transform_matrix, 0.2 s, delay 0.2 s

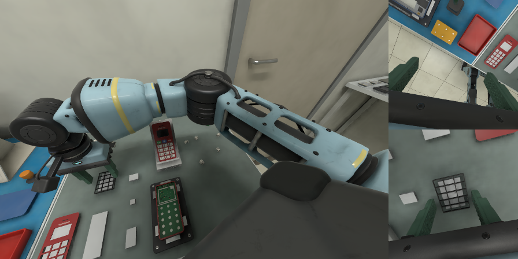R 526 69 35, 0 0 -100, 31 95 0, 60. L 417 364 213, 0 0 -100, 0 -100 0, 110. Base. Head -35 43. Camera 216 -47 399, 60 -42 -68, -57 -82 0
right matrix: -0.950 0.313 0.004 0.526 0.313 0.950 0.002 0.069 -0.003 0.004 -1.000 0.035; gripper: 0.060
left matrix: 1.000 0.001 0.000 0.417 0.001 -1.000 0.000 0.364 0.000 0.000 -1.000 0.213; gripper: 0.110
base: 0.000 0.000 0.000
head: -0.609 0.751

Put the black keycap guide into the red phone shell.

right matrix: -0.947 0.321 -0.003 0.526 0.321 0.947 0.007 0.068 0.005 0.005 -1.000 0.024; gripper: 0.070
